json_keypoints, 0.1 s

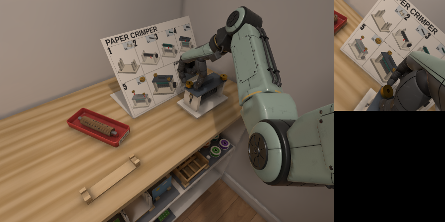R 676 52 124, 0 0 -100, 72 69 0, 20, tips 19 29 148, 20 85 150, 8 52 83, -13 50 73. Base. Camera 123 191 513, 72 -7 -69, -8 -100 2
{"arm": {"points": [675.8, 51.8, 243.6, 661.8, 38.4, 123.5, 690.6, 65.9, 123.7], "thumb": [19.0, 29.5, 148.2], "index": [20.0, 84.6, 149.7], "middle": [8.5, 52.3, 83.2], "ring": [-13.3, 49.6, 72.9]}, "base": [0.0, 0.0, 0.000]}

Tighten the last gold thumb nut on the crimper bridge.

{"arm": {"points": [676.3, 41.8, 243.5, 662.1, 28.2, 123.4, 691.3, 56.1, 123.6], "thumb": [19.1, 28.3, 148.2], "index": [19.1, 83.6, 149.7], "middle": [8.5, 52.3, 86.2], "ring": [-13.3, 48.6, 78.9]}}
